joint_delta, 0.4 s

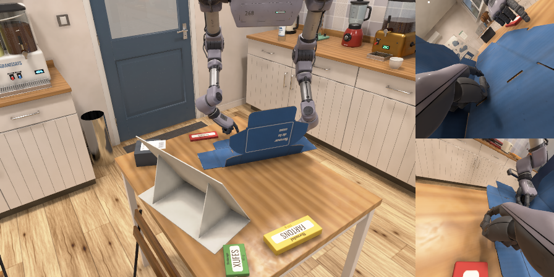R joints -44 -1 99 40 -66 -101, -3 -161 17, -17 -1 -99, 11 99 -3, 0, tips 32 78 95, 26 110 122, 5 40 64, -11 37 59, -27 36 55. L joints -30 -1 84 70 -49 -120, 157 92 -12, 23 -22 -95, -32 90 -29, 0, tips 33 -78 95, 27 -116 119, 5 -40 64, -11 -38 59, -27 -36 55. Torso joints 689. Base. Camera 1379 -161 810, -86 -6 -51, -5 100 -4

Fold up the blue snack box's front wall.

R525498476497499501500t500500500i500500500m500500500r500500500l500500500 L501488496464514510500t500500501i498520506m500501500r500500500l500500500
